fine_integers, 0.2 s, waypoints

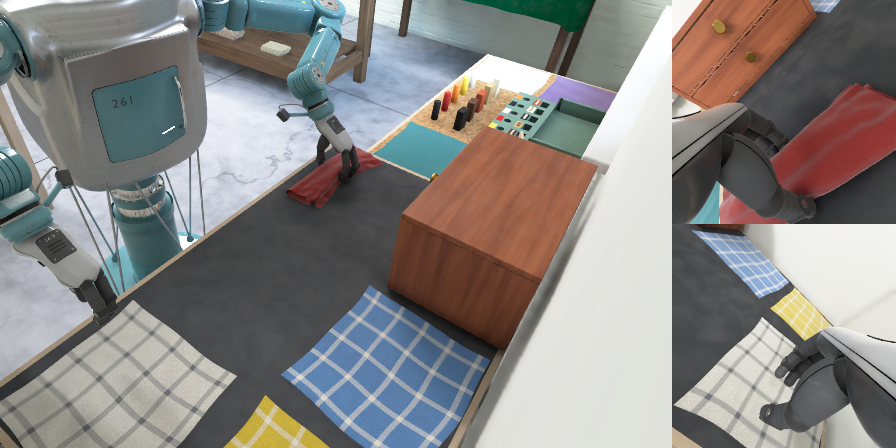R 555 -325 103, 0 0 -100, 99 14 0, 36, tips 15 22 125, 21 72 125, 4 72 125. L 491 288 16, 0 1 -100, -99 -14 0, 51, tips 14 -4 124, 22 -69 126, 4 -70 125. Base. Camera 1104 -426 687, -48 57 -67, 73 68 6
55533,-32539,10295,20627,23688,23,3551,1495,2165,12474,2111,7214,12538,381,7217,12507,49085,28803,1607,-23640,20631,79,5081,1397,-399,12419,2190,-6929,12578,377,-7032,12473,0,0,0

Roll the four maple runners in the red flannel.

55531,-32540,10298,20627,23689,25,3600,1476,2133,12477,2107,7263,12566,383,7225,12503,48966,28729,1957,-23758,20735,232,3635,1589,-2394,12319,2091,-5436,12177,380,-6700,12369,12,0,0
